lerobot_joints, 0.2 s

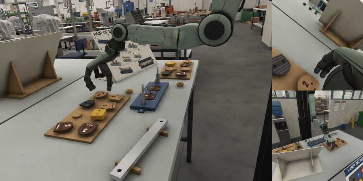R joints 22 9 87 5 -59 -9, 615 -181 54, 0 0 -100, 97 -25 0, 64, tips 19 14 149, 31 98 150, 8 98 150, -13 48 80. Torso joints 829. Base. Camera 370 649 368, 10 -92 -38, -99 -7 -7
{"j1.pos": 22.2, "j2.pos": 8.9, "j3.pos": 86.5, "j4.pos": 5.2, "j5.pos": -58.6, "j6.pos": -8.8, "grip.pos": 56, "thumb_x.pos": 19.5, "thumb_y.pos": 14.5, "thumb_z.pos": 148.7, "index_x.pos": 30.8, "index_y.pos": 97.5, "index_z.pos": 149.8, "middle_x.pos": 8.2, "middle_y.pos": 97.7, "middle_z.pos": 150.0, "ring_x.pos": -13.3, "ring_y.pos": 48.2, "ring_z.pos": 79.7, "t1.pos": 829.5, "forward.pos": 0.0, "left.pos": 0.0, "turn_left.pos": 0.0}

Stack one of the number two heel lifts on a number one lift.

{"j1.pos": 21.8, "j2.pos": 8.8, "j3.pos": 85.3, "j4.pos": 4.5, "j5.pos": -57.1, "j6.pos": -7.7, "grip.pos": 56, "thumb_x.pos": 19.6, "thumb_y.pos": 14.1, "thumb_z.pos": 148.7, "index_x.pos": 30.8, "index_y.pos": 96.9, "index_z.pos": 149.8, "middle_x.pos": 8.2, "middle_y.pos": 97.3, "middle_z.pos": 150.0, "ring_x.pos": -13.2, "ring_y.pos": 48.2, "ring_z.pos": 79.1, "t1.pos": 829.5, "forward.pos": 0.0, "left.pos": 0.0, "turn_left.pos": 0.0}
